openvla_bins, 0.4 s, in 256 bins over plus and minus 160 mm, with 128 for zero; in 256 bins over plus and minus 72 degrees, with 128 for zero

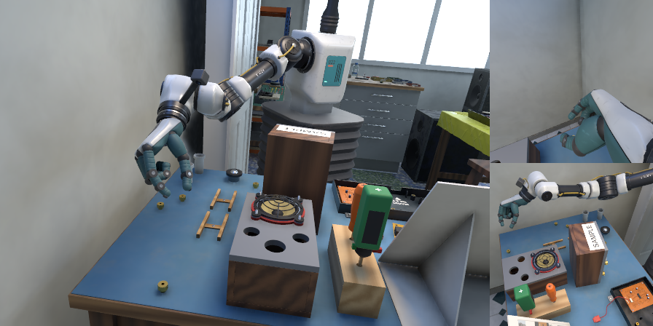R -123 43 591, 41 90 -17, -71 20 -68, 16, tips 15 25 124, 15 68 126, 6 44 74, -10 40 66, -21 39 60. Base. Camera 456, 7 -93 -36

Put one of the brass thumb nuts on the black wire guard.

126 157 140 128 128 128 43 128 128 128 128 128 128 128 128 128 128 128 128 128 128 128 128 128 128
